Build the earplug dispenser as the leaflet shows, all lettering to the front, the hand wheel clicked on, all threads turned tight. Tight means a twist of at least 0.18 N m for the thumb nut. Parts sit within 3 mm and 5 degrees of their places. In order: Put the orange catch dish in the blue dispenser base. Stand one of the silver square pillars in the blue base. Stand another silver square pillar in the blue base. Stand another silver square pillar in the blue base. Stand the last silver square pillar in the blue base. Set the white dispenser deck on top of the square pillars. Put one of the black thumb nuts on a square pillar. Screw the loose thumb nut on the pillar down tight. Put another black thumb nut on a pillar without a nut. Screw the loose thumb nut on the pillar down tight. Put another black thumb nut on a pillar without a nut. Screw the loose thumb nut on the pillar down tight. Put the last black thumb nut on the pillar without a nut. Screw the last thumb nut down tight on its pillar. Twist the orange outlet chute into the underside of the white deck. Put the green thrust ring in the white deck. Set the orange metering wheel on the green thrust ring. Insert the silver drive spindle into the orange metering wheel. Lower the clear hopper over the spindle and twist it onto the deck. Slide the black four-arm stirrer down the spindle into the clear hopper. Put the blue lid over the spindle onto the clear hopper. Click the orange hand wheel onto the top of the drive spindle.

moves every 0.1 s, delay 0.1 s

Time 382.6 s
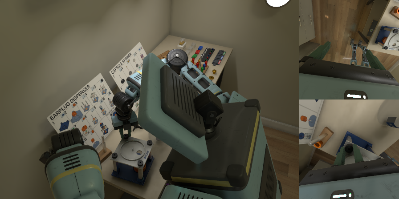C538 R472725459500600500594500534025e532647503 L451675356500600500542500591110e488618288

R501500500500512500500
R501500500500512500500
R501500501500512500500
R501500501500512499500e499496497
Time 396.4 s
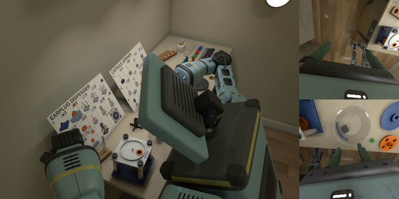C538 R528721490499600499513501599050e599668526 L451675356500600500542500591110e488618287

R528516540501495500500
R526527536501496500500
R522537531
R518543526500498499500
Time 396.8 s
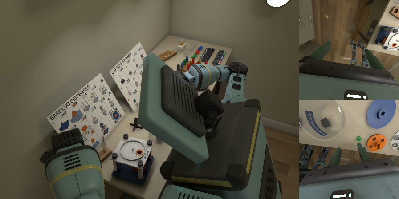C538 R539730507500600500506501600050e617678521 L451675356500600500542500591110e488618287

R515544521500498500500
R512541516501498500500
R507531510
R502521504
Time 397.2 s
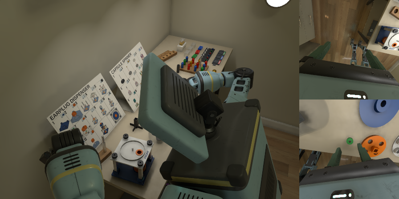C538 R545747514500600499504501600050e621680519 L451675356500600500542500591110e488618288

R500510501
hold
hold
R499508498
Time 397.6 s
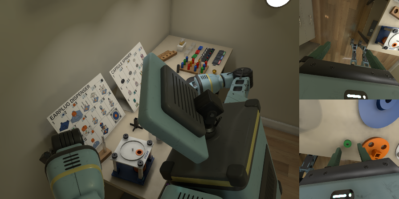C538 R545752515500600500503500600050e620680519 L451675356500600500542500591110e488618288

R497517497
R497519497
R498515498500500501500
R500509499
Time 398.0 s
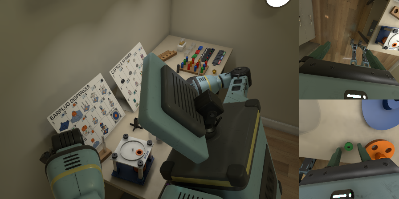C538 R545758514500600500503500600050e618680521 L451675356500600500542500591110e488618288

hold
hold
R500499500500500500467
hold
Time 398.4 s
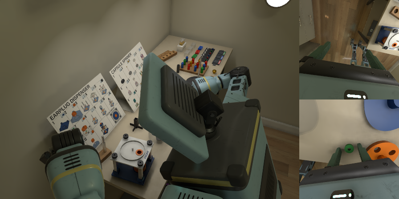C538 R545760514499600500503500600050e617680521 L451675356500600500542500591110e488618288

hold
hold
hold
hold
R500490500
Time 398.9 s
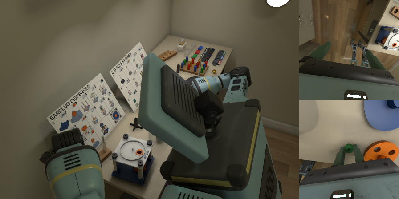C538 R545760514499600500503500600027e617680521 L451675356500600500542500591110e488618288

R500477500
R498463498
R494453494
R489451488499501499500
